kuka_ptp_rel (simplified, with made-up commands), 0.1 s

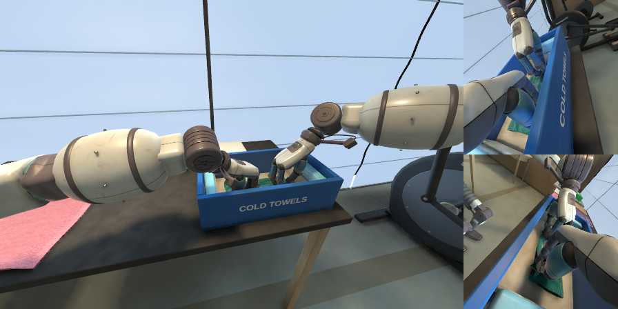R joints -17 116 50 107 136 -60 -66, 652 -286 54, -1 -1 -100, 0 100 -1, 0, tips 22 56 150, 29 67 153, 6 68 153. L joints 123 30 -84 117 69 -59 31, 640 -137 38, 3 -6 -100, -50 87 -6, 0, tips 23 -53 150, 29 -73 153, 6 -70 152. Torso joints 254. Base. Head -11 29. Camera 274 -17 409, 86 -17 -48, -20 -98 0

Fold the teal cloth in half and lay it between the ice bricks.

L: PTP_REL {A1 0.01, A2 -0.17, A3 0.01, A4 -0.24, A5 0.04, A6 0.01, A7 -0.09}
